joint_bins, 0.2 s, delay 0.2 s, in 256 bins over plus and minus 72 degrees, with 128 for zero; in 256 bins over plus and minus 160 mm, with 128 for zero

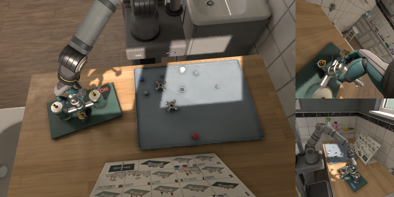R joints -1 26 -41 99 -8 41 53, 432 -295 969, -2 13 -99, 15 -98 -13, 37, tips 13 14 105, 20 64 106, 5 65 105. Torso joints 539. Base. Camera 747 -15 1600, -42 0 -91, 7 100 -3

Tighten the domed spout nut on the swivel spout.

158 128 153 125 157 132 61 117 128 128 128 128 128 128 128 128 128 128 128 128 128
